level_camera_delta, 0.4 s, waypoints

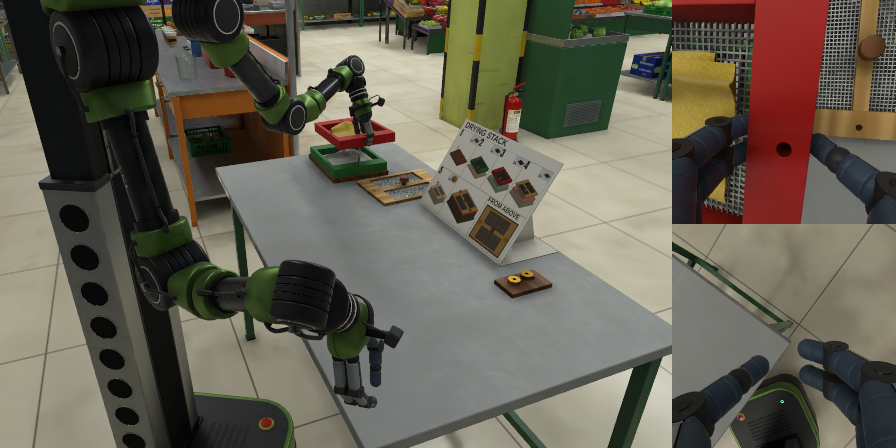R 43 594 601, 26 97 -4, -46 9 -88, 22, tips 0 -20 146, 12 19 146, -12 19 147. L 93 580 1738, 13 96 25, 35 19 -92, 39, tips 0 27 144, 12 -29 147, -12 -28 147. Base. Camera 746, -1 46 89, 100 1 0

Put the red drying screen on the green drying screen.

R500500500500500500501t500500500i500500500m500501499 L482512559499500504485t500478493i500524492m500523491 B500500500
